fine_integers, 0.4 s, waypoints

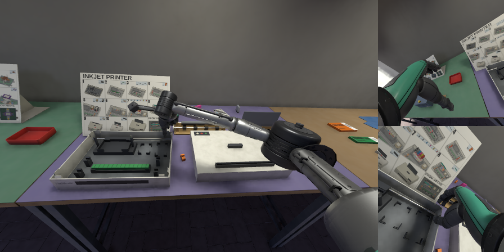R 652 -109 90, 12 -1 -99, 95 -28 12, 36, tips 15 22 125, 23 73 126, 6 72 125, -10 40 66, -21 39 59. L 532 395 374, 34 1 -94, -94 -1 -34, 96, tips 15 12 123, 21 -106 124, 4 -106 125, -13 -107 122, -28 -104 102. Base. Camera 170 -31 439, 77 -30 -56, -32 -94 6
65219,-10942,9031,24445,18333,1447,3574,1515,2151,12455,2333,7258,12564,610,7192,12513,-983,3993,6581,-2089,3923,5917,53175,39477,37405,-20433,20161,-3517,9600,1508,1201,12308,2107,-10569,12422,399,-10624,12529,-1252,-10687,12156,-2814,-10441,10219,0,0,0

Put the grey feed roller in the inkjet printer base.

72972,-25826,8843,23653,18035,2135,3592,1528,2126,12457,2330,7265,12562,607,7198,12509,-992,4069,6522,-2061,3927,5927,53166,39500,37405,-20438,20168,-3508,9600,1508,1201,12308,2107,-10569,12422,399,-10624,12529,-1252,-10687,12156,-2814,-10441,10220,-5,6,-1
